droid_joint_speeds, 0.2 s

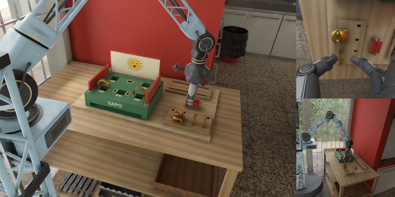R joints 31 43 -22 98 25 42 -61, 550 -504 170, 4 0 -100, 100 -8 4, 34, tips 0 -34 175, 30 123 159, 0 23 176, -30 120 161. Torso joints 575. Camera -403 -508 777, 81 18 -56, 24 -97 4

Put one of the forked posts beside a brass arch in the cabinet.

[0.21, 0.21, 0.09, -0.11, 0.05, -0.07, -0.16, 0.78, 0.000, 0.012, -0.001, 0.000, -0.006, 0.008, 0.000, -0.040, -0.010, 0.000, -0.008, 0.007, 0.000]
